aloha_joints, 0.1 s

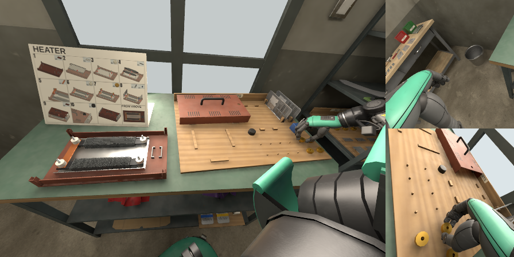R joints 119 125 -105 66 -65 79 99, 168 -721 36, -1 0 -100, 95 32 -1, 17, tips 15 31 124, 24 63 125, 7 62 125, -10 40 61, -21 40 55. L joints 88 111 -70 137 68 -75 62, 377 423 167, -1 1 -100, -85 -52 1, 96, tips 15 12 123, 21 -106 124, 4 -106 125, -13 -107 122, -28 -104 102. Torso joints 216. Base. Head -35 37. Camera 139 -51 448, 55 -46 -70, -57 -82 9
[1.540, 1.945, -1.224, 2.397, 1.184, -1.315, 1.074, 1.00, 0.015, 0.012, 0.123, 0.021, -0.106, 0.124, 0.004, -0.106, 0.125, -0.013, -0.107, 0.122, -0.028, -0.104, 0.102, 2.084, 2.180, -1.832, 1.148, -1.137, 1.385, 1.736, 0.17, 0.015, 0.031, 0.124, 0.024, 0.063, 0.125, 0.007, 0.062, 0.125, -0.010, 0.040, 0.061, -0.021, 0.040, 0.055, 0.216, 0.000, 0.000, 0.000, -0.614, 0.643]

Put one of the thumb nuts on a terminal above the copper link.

[1.541, 1.945, -1.223, 2.397, 1.186, -1.316, 1.073, 1.00, 0.015, 0.012, 0.123, 0.021, -0.106, 0.124, 0.004, -0.106, 0.125, -0.013, -0.107, 0.122, -0.028, -0.104, 0.102, 2.046, 2.178, -1.704, 1.175, -1.163, 1.463, 1.799, 0.02, 0.016, 0.045, 0.120, 0.023, 0.057, 0.123, 0.006, 0.056, 0.122, -0.010, 0.040, 0.060, -0.021, 0.040, 0.054, 0.215, 0.000, 0.000, 0.000, -0.614, 0.643]
